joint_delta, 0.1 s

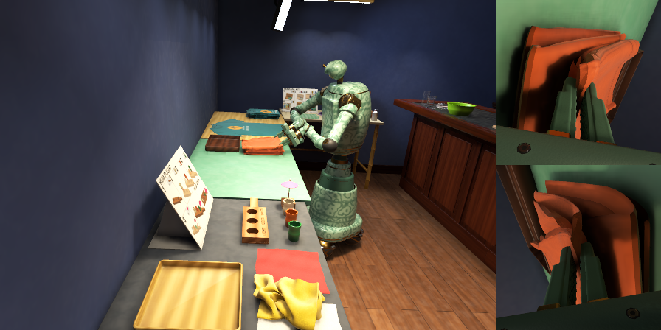R joints 58 34 -92 123 24 -108 37, 477 -106 66, 85 0 -53, -53 0 -85, 6. L joints 39 31 -72 123 16 -104 18, 474 101 66, 84 0 -54, 54 1 84, 6. Torso joints 308. Base. Camera 897 2289 691, -8 -94 -33, -100 7 4

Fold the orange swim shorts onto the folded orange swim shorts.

R498500498501497499501499 L498501499500497501501499 B500500500
